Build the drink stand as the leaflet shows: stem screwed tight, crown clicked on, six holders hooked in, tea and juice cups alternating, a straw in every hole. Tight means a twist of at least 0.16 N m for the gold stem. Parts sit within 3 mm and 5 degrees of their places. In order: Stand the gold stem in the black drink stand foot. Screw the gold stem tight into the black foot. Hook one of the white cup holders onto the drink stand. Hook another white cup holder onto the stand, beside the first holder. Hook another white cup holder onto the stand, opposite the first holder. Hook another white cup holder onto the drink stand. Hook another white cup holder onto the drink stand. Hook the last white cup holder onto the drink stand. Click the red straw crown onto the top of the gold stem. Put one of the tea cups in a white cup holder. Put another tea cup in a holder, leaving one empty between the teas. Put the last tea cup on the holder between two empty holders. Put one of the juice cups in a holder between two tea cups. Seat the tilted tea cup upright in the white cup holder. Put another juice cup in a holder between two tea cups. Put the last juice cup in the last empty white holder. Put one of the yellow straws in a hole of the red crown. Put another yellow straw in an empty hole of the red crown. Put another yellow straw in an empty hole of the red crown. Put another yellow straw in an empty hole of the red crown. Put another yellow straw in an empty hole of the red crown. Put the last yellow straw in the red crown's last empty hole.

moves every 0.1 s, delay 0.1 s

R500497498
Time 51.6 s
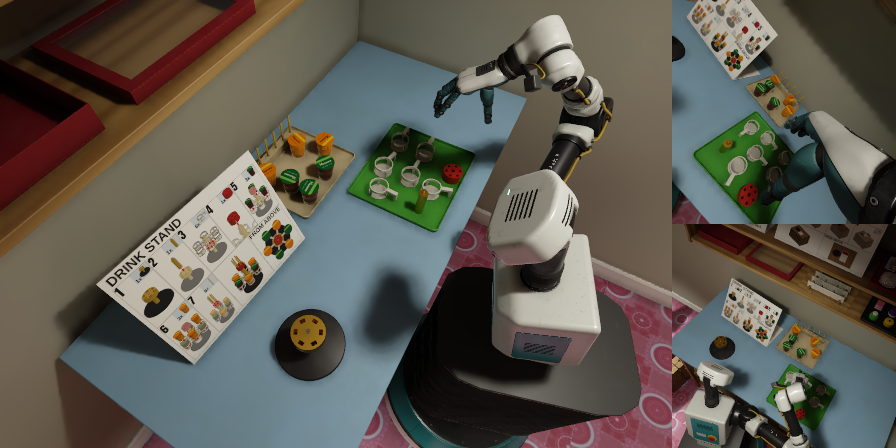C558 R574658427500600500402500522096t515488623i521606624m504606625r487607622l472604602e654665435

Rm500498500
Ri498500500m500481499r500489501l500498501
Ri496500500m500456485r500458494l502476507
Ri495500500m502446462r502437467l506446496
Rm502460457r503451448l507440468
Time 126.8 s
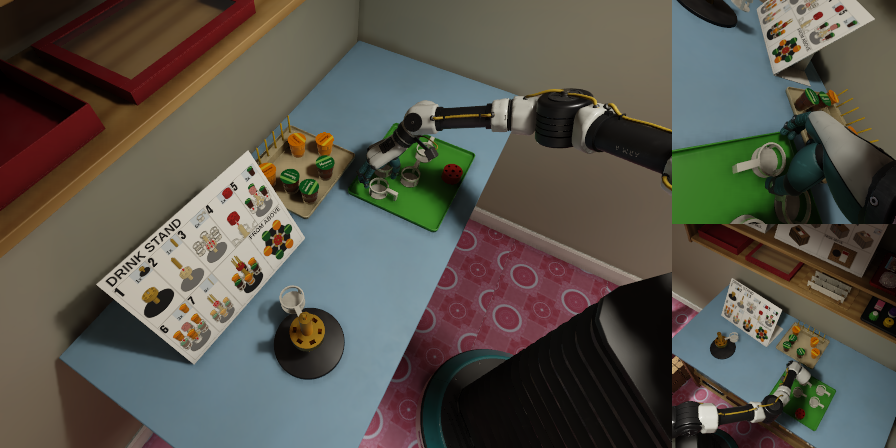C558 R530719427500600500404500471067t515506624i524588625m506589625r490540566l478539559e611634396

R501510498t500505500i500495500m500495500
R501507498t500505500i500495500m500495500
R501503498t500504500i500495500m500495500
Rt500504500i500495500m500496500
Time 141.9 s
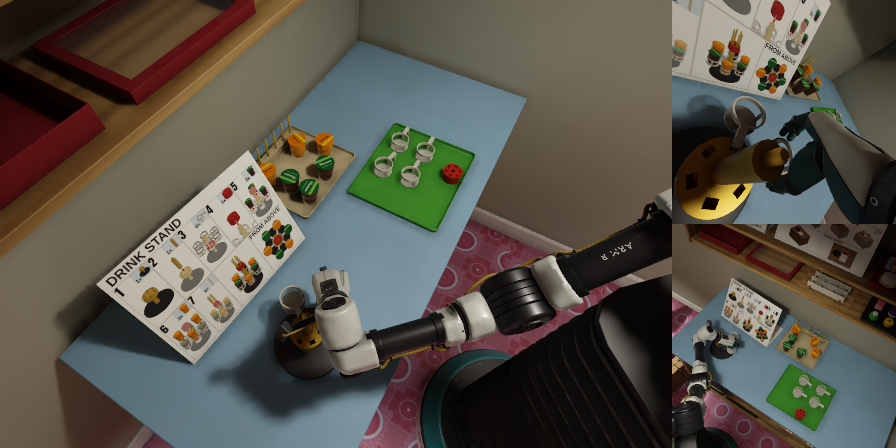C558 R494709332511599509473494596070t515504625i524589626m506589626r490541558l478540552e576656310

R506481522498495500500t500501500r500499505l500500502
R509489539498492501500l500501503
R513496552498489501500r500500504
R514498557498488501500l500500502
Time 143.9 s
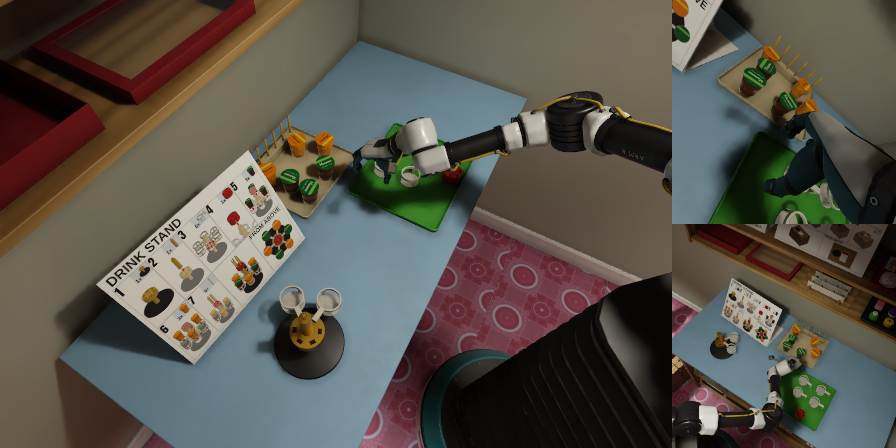C558 R525712429502600502415501552075t515502625i524592626m506592625r490540566l478539560e619634397

R520506537499491501500
R516504529500493500500
R511502518500495500500
R507501510500497500500
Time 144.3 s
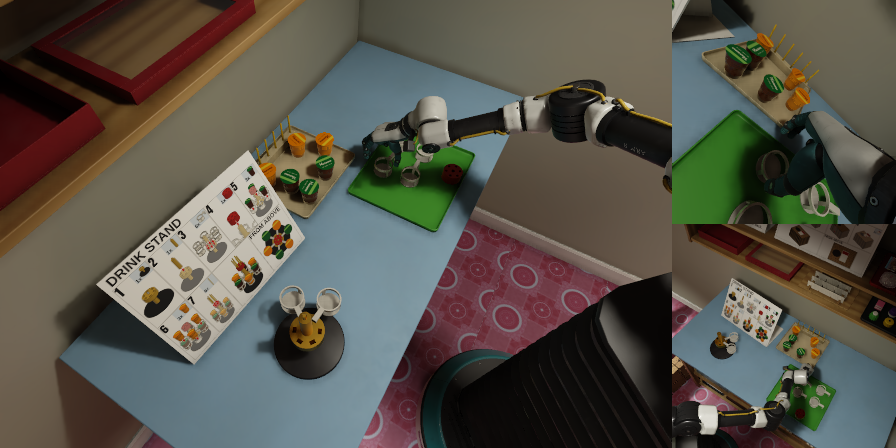C558 R533715446500600500409500541075t515502625i524592626m506592625r490540566l478539560e618631399

hold
R502498499
hold
hold
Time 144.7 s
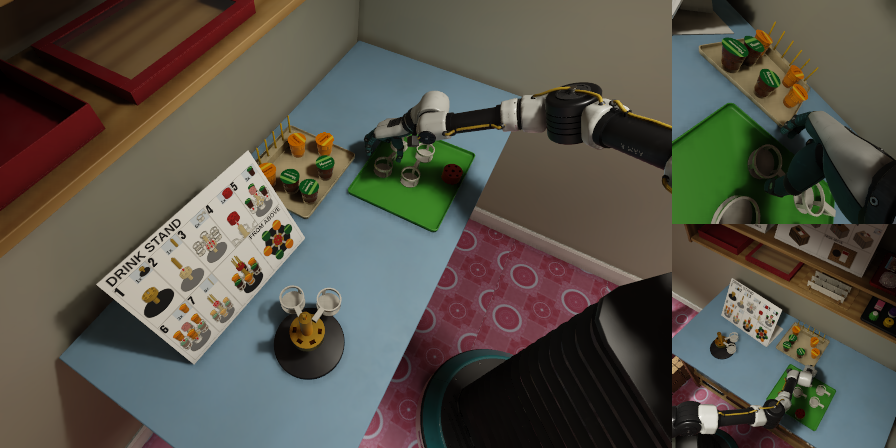C558 R535716449500600500408500538075t515502625i524592626m506592625r490540566l478539560e617631398

hold
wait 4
R501497495
hold
hold
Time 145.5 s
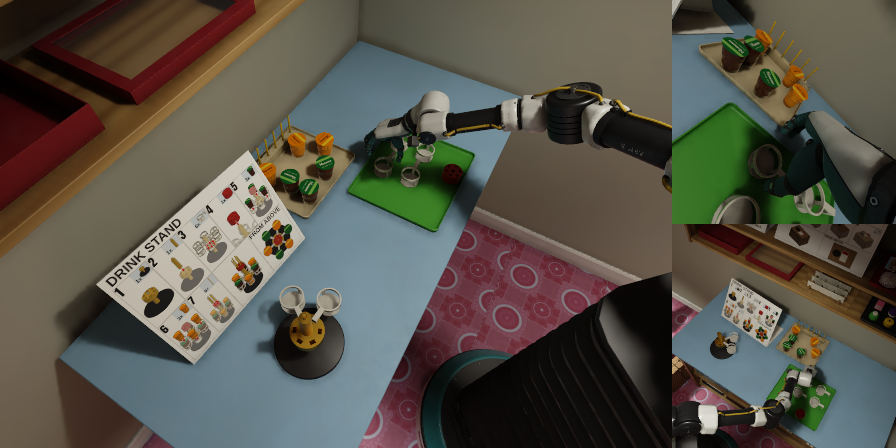C558 R535716449500600500408500539075t515502625i524592626m506592625r490540566l478539560e617631398

hold
R501504497t500503500i499498500m500497500
R502512497500501500500t500504500i499497500m500495500
R502516496t500504500i500497500m500495500
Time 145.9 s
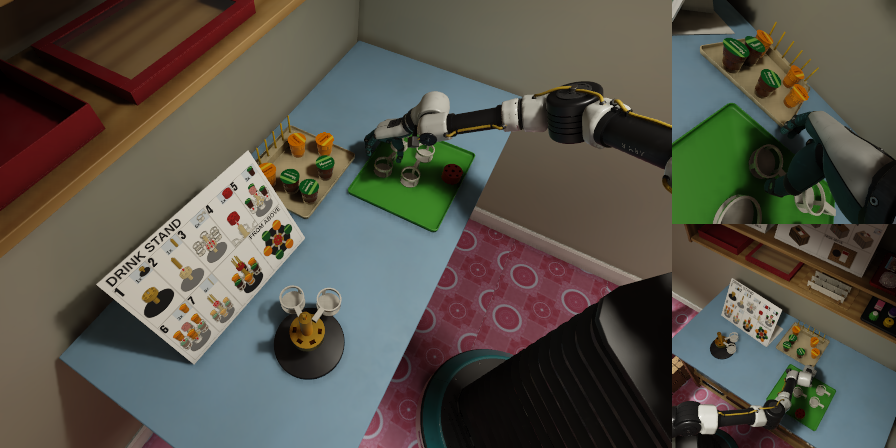C558 R535717449500600500408500539074t515502625i524591626m506591625r490540566l478539560e617632398

R501514497t500504500i500497500m500495500
R501511497t500504500i500497500m500495500
R501508497t500504500i500497500m500495500
R501503497t500504500i500497500m500495500
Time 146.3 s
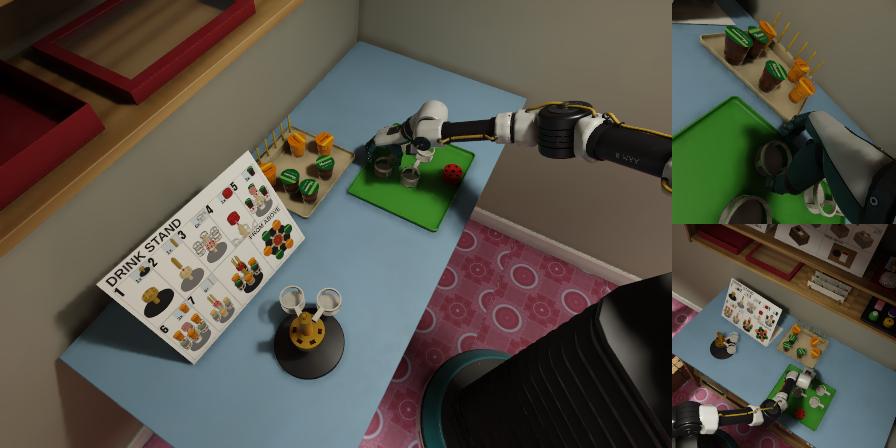C558 R535723448500600500408500539063t515507625i524587626m506584625r490540566l478539560e614639394

R501499498t500504500i500496500m500495500
Rt500504500m500495500
Rt500499500i500496500m500499500
Ri500496500
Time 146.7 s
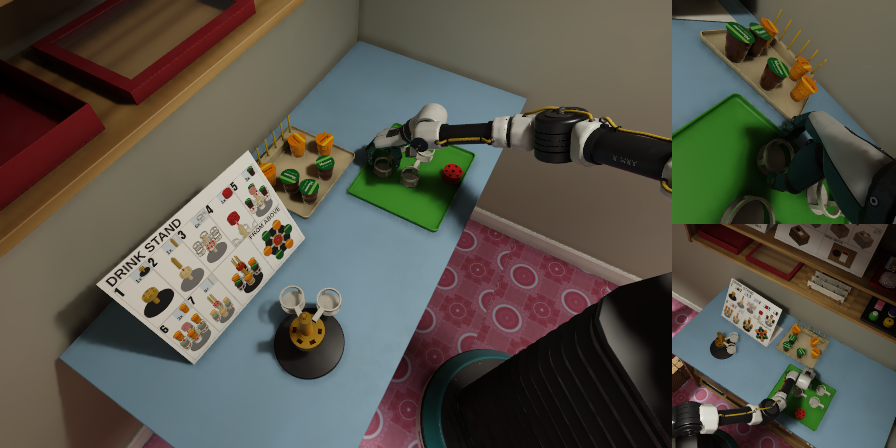C558 R535725448500600500408500539055t515511625i524583626m506579626r490540566l478539560e613640392

Ri500496500
Ri500495500
Ri500495500
Ri500498500
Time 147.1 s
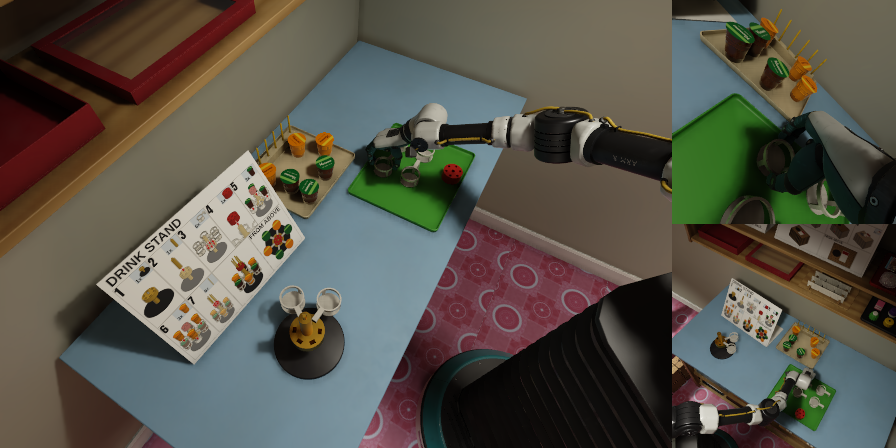C558 R535725448500600500408500539054t515509625i524578626m506579626r490540566l478539560e613640392

Rt501510499i500497499m500495499r500500499l501500499
Rt501519498i499493498m500492498r500500497l501500497
Rt501524497i499489498m500490497
Rt501522497r500500497l501500497
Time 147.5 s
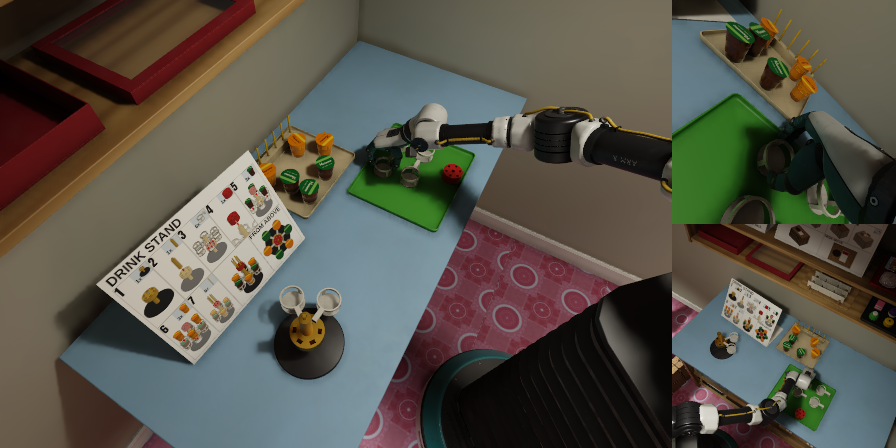C558 R535725448500600500408500539051t515511624i524577625m506578625r490540565l479539558e613640392

Rt501522496i499487498m500488497r500500497l501501497
hold
Rt501522497r500500497l500500498
R501495497l500500498
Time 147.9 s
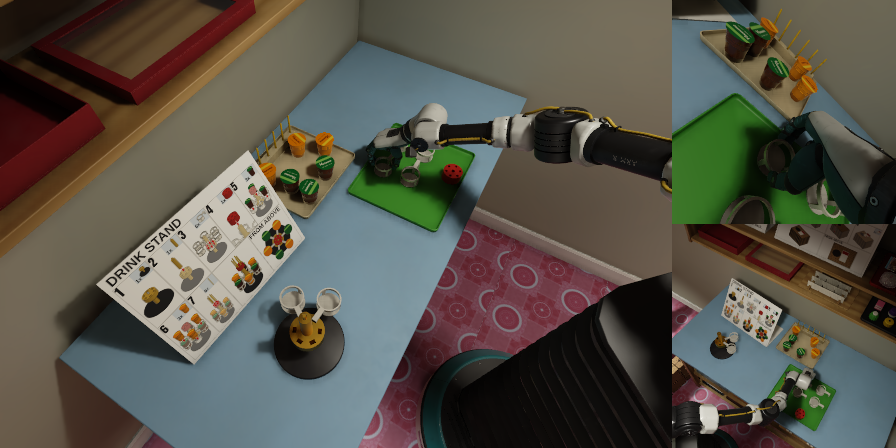C558 R535725448500600500408500539048t515513624i524575625m507577625r490540561l479540555e613640392

R501485497r500501497l500500498
R500475495
R497471483501497500500i499489498l500501499
R494474467500493500500
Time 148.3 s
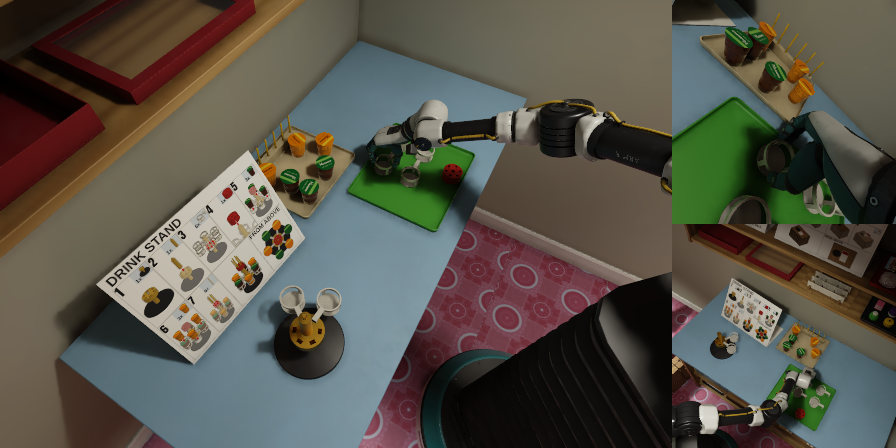C558 R535721448500600500408500539048t515512624i524575625m507576625r490541558l479540552e616636396

R491484451499490500500t502523496r500501499l500501499
R489492443499489500500
R487497440499488500500
R487496440499487500500r499501499l500501499
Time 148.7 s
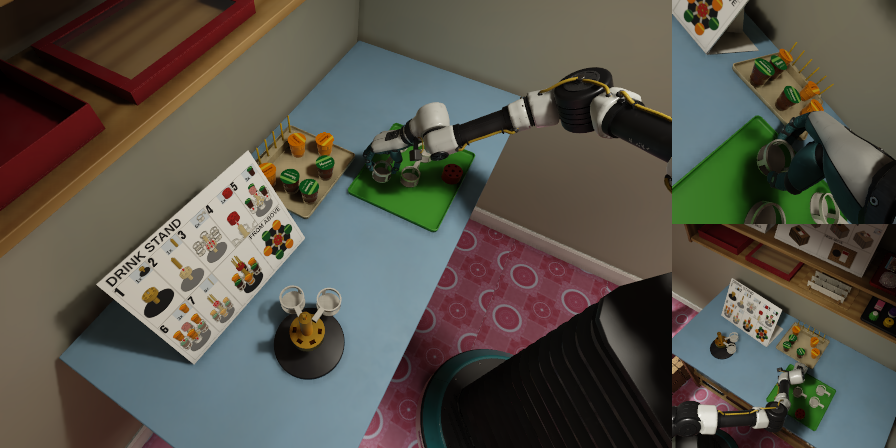C558 R531715432500600500404500528048t515512624i524575625m507576625r490541557l478541551e621626401

R488496440499487500500
R489495440500488500500
R489495440500489500500
R490493441499489500500
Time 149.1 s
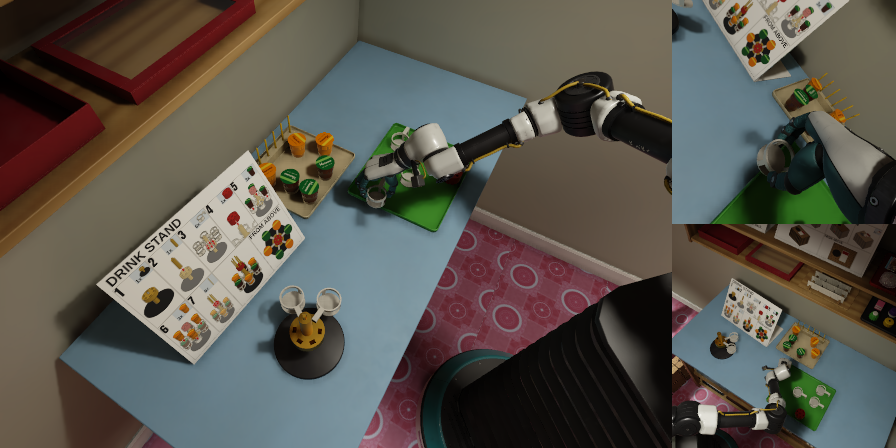C558 R526714409500600500401500511048t515512624i524575625m507576625r490542556l478542551e622629400

R492492440499490500500
R493490441500491500500
R495489441500492500500
R496487441499492500500
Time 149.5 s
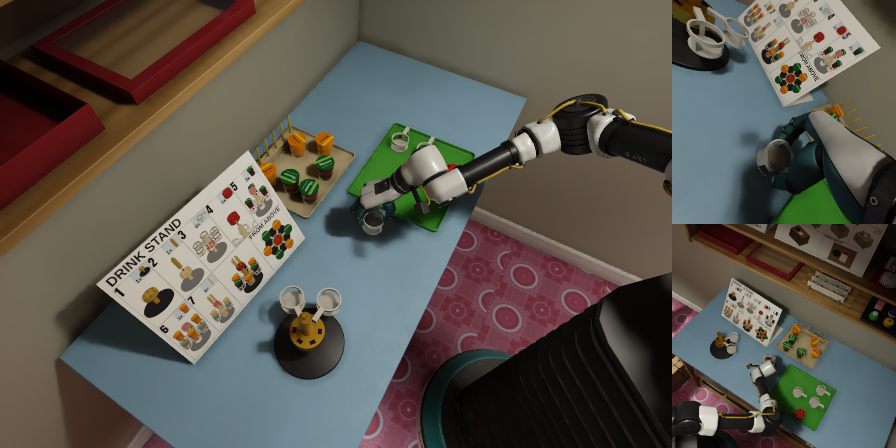C558 R522711386500600500400500497048t515512624i524575625m507576625r490542556l478542551e623639396

R497486442499493500500
R498484442499494500500
R498484442500494500500
R498484442500494500500
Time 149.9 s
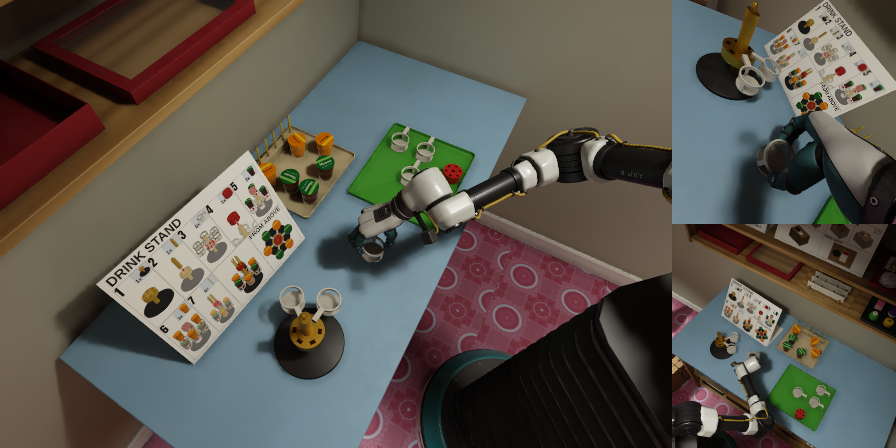C558 R521706363500600499401500488048t515512624i524575625m507576625r490542556l478542551e623652386

R497485442500494500500
R495485442500493500500
R491486443500491500500
R486488444500490499500
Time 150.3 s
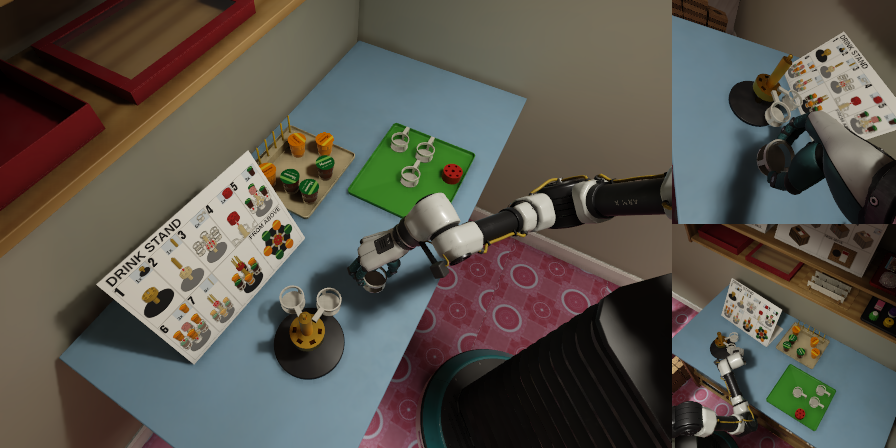C558 R520701340500600499402500479048t515512624i524575625m507576625r490542556l478542551e619668365

R479491445500488499500
R474493446500485500500
R468496450500482500500
R465498454500481500500
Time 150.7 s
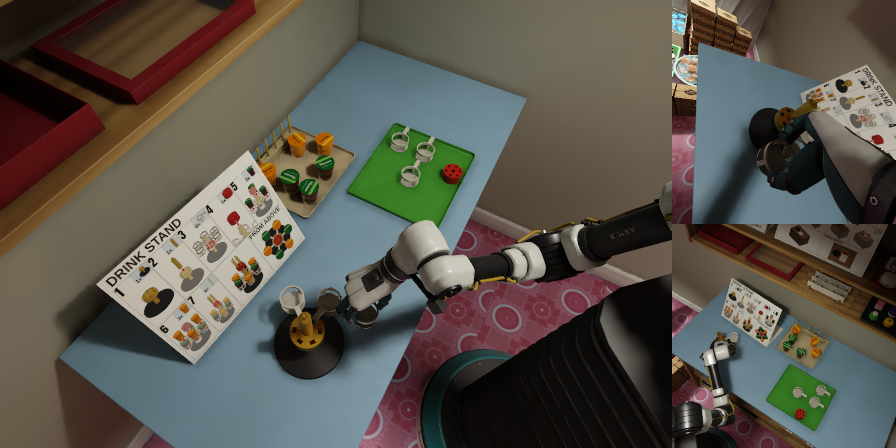C558 R512697318501600499407500463048t515512624i524575625m507576625r490542556l478542551e608675339

R463499458500481501500
R465499462500483501500
R471501470500486501500
R479503476500489501500
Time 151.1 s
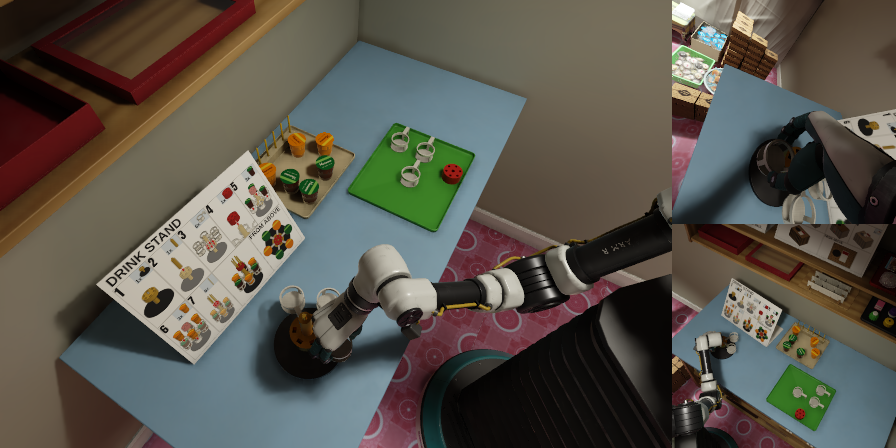C558 R498697301501600500420500441048t515512624i524575625m507576625r490542556l478542551e592670323

R489506486500493501500
R496507494
hold
hold
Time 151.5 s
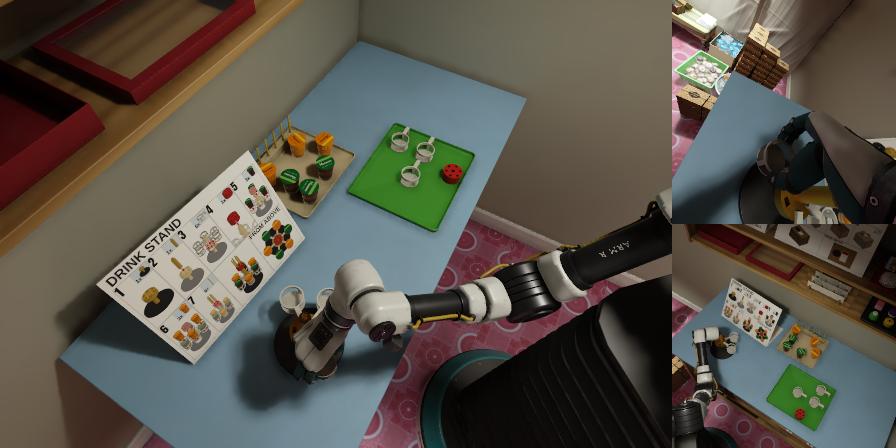C558 R491700295500600500427500432048t515512624i524575625m507576625r490542556l478542551e585665318

hold
R501499499
hold
hold
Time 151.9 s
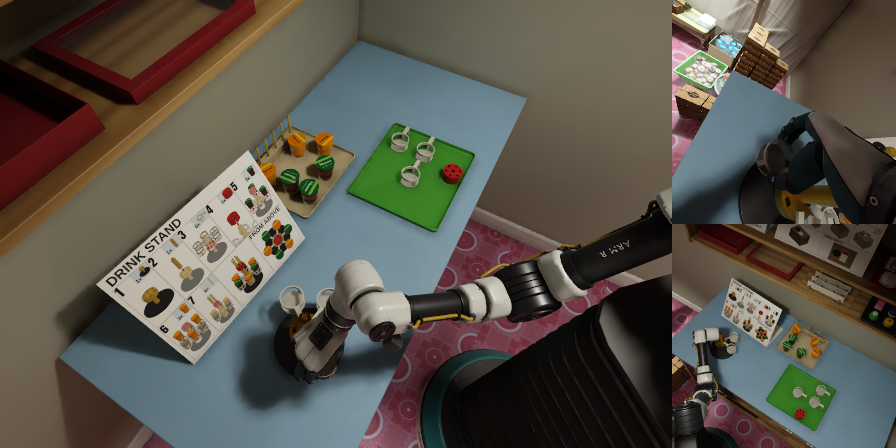C558 R491700295500600500427500432048t515512624i524575625m507576625r490542556l478542551e585665318

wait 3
R501498500
R501498502
hold
hold
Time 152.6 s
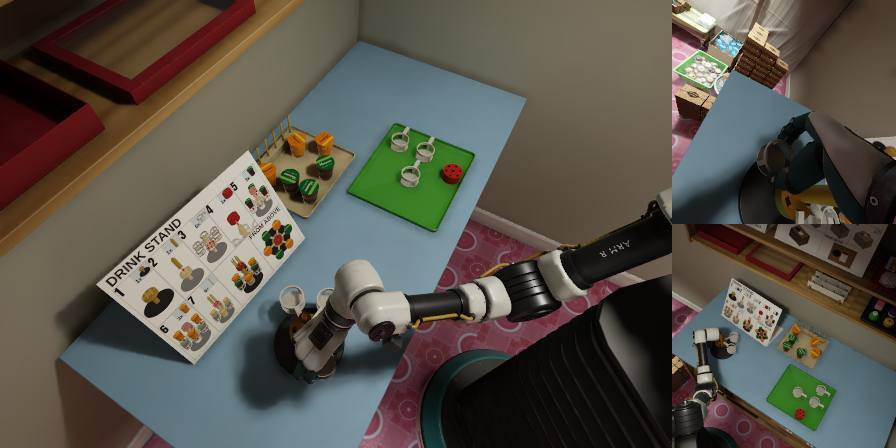C558 R491701295500600500427500432048t515512624i524575625m507576625r490542556l478542551e585665319

hold
hold
Rt503523496i498489498m499490498r500501500
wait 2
R502501497502499500500
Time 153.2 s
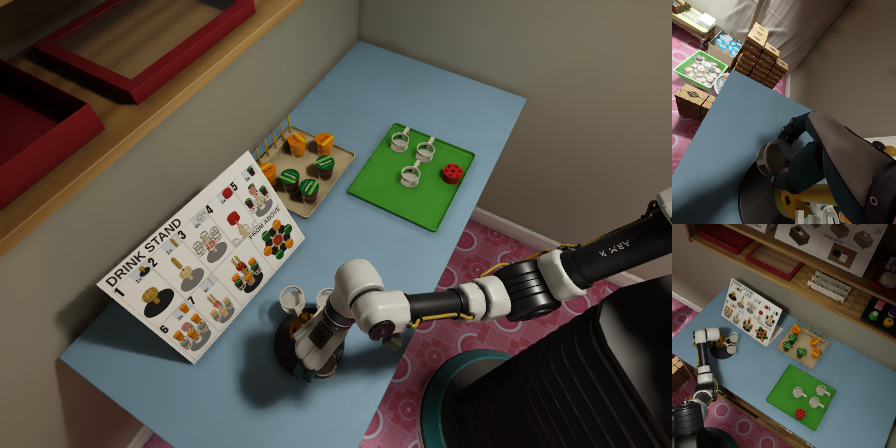C558 R491701295500600500427500432048t516513624i524575625m506576625r490543556l478542551e585665319

R502504496503498500500
R502505496
R501504498t500523496
R501504499
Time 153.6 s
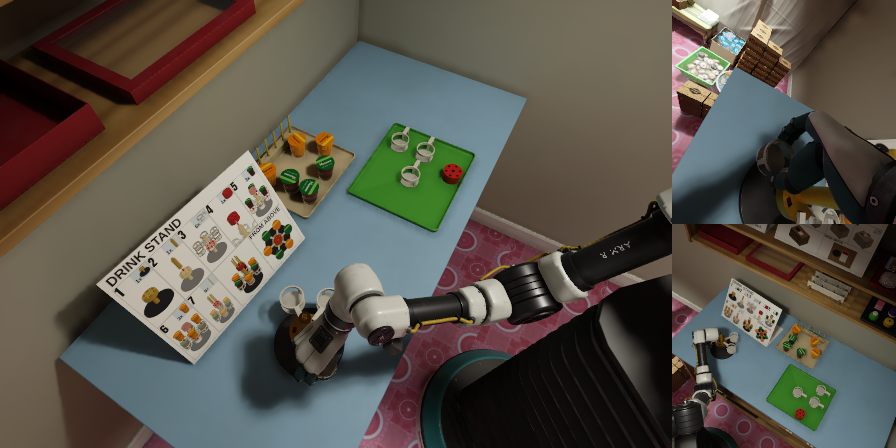C558 R491702295500600502428502431048t517513624i523575625m506576625r490543556l478542551e585665317

R501504500
R502504500
R502504500499500500500
hold
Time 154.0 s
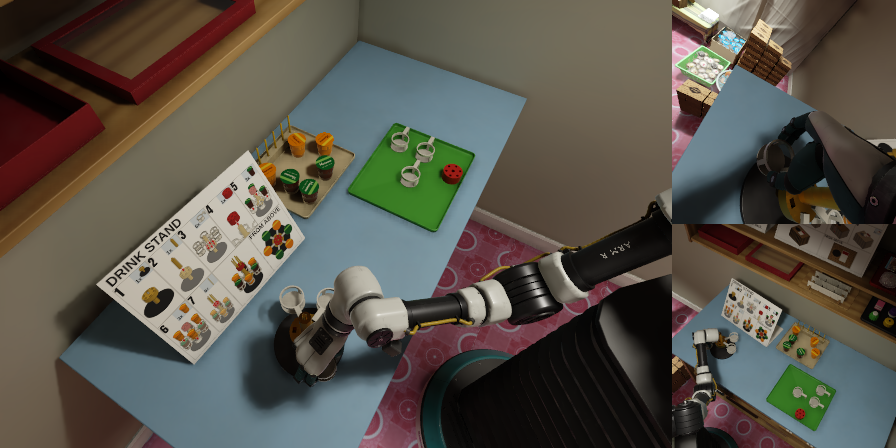C558 R491705295500600502428502431048t516513624i523575625m506576625r490543556l478542551e586665317

hold
R501498499
Rt500522496
hold
hold
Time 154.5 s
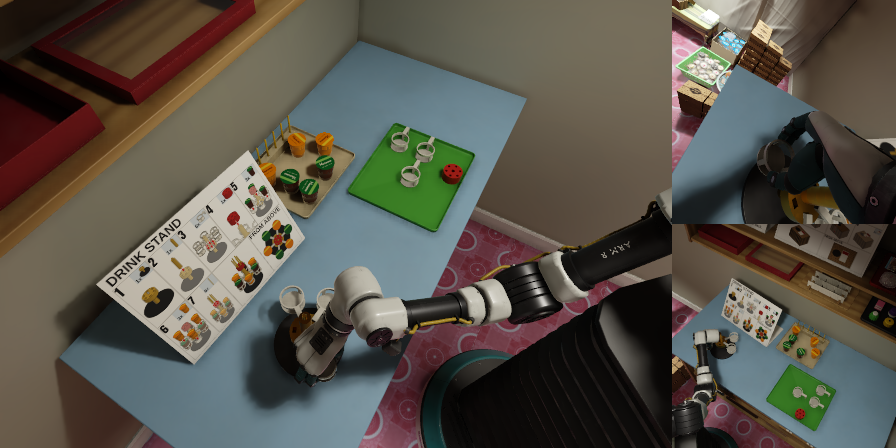C558 R492706295500600501428501431048t516513624i523575625m506576625r490543556l478542551e586666318

R501499499499500499500
R500501500497499499500
R500503500496499498500
R500504500496500499500
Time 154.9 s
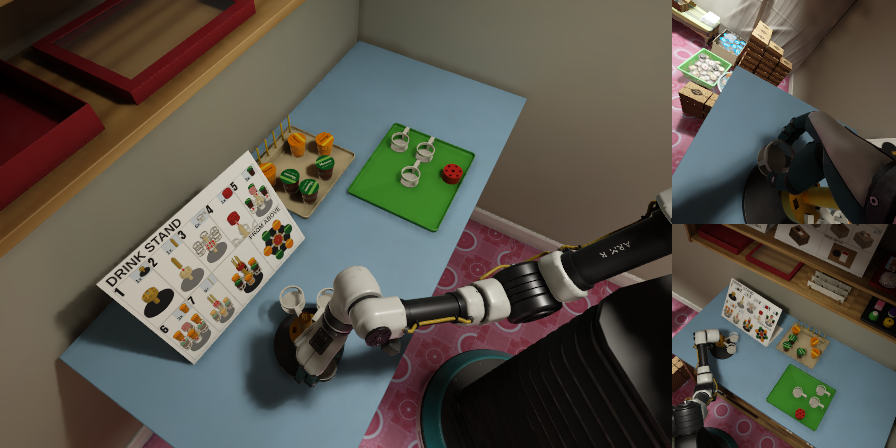C558 R492706295502600500428501431048t515512624i523575625m506576625r490543556l478542551e585665318

R500504500496500499500
R501504500497500499500
R501503499
R501503499
